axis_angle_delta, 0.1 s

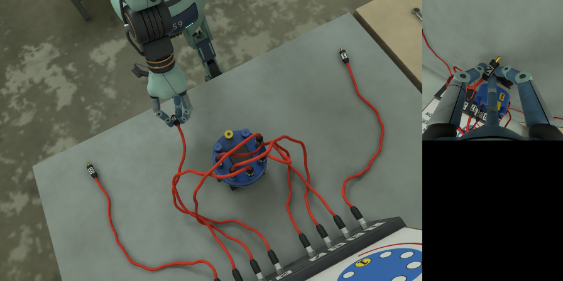R 423 -138 122, 38 -14 -92, -7 98 -18, 14, tips 0 -21 153, 10 7 146, -11 5 147. Base. Camera 762 -129 784, -34 5 -94, 44 89 -11

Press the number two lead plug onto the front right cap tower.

position: 1.7 0.8 2.4; rotation: 0.07 -0.96 0.28 12.6; gripper: 0.0; thumb: 0.0 1.4 -0.5; index: -0.1 -0.9 -0.2; middle: 0.1 -0.9 -0.3
base: 0.0 0.0 0.0
